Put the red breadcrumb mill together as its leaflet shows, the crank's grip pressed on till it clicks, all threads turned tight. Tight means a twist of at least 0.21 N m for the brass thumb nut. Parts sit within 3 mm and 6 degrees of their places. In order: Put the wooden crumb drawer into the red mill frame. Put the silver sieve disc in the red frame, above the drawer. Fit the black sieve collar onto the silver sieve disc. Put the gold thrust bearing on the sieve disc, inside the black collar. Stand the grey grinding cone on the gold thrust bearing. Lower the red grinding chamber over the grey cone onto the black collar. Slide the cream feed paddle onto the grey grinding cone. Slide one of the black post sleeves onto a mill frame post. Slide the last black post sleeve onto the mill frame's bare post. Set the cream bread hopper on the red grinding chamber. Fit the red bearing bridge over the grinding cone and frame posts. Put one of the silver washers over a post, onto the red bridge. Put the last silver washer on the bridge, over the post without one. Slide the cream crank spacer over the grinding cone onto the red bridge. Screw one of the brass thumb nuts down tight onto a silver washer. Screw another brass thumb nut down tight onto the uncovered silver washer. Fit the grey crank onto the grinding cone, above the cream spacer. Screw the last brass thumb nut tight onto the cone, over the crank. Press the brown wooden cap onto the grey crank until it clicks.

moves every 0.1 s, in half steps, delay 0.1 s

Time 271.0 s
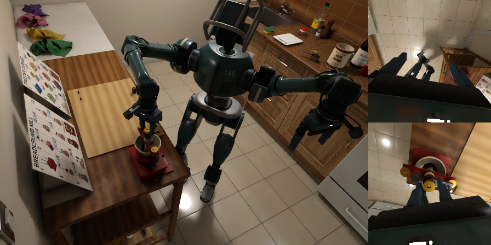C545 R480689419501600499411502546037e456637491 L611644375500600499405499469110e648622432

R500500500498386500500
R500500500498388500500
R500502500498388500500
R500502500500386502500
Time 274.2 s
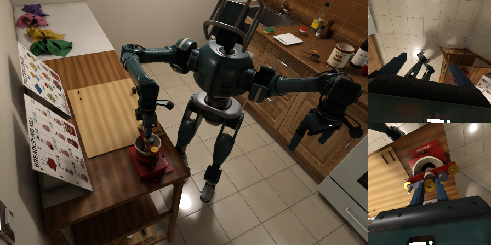C545 R480689419501600499524498403027e454646489 L611644375500600499405499469110e648622432

R500500500502616498500
R500500500502616498500
R500500500502614498500
R500500502502614498500
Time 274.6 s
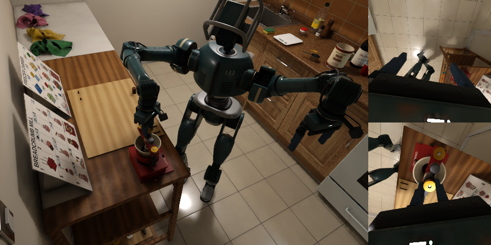C545 R480689419501600498443499418027e455643490 L611644375500600499405499469110e648622432

R500500502502614498500
R500500502502614498500e506482502
R500500502502614496500
R500500502502614496500
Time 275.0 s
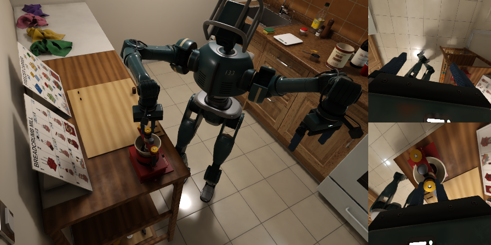C545 R480689419500600498401500489027e456640491 L611644375500600499405499469110e648622432

R500500502502614496500
R500500500500614496500
R500500500500614498500e508480504
R500500500500614498500
